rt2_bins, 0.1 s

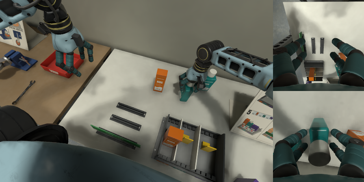R 561 -82 951, -1 0 -100, -25 97 0, 51, tips 19 -32 131, 19 35 131, -19 35 131, -19 -35 131. L 348 331 1155, 0 0 -100, 100 -1 0, 57, tips 19 37 131, 19 -37 131, -19 -37 131, -19 37 131. Base. Head 22 57. Camera 119 27 1484, 50 20 -84, 37 -93 0

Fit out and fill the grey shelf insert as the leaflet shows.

0 128 128 128 128 128 128 159 128 129 128 128 127 128 128 127 128 128 129 128 128 128 128 128 128 128 125 128 128 128 128 128 128 128 128 128 128 128 128 128 128 128 128 128
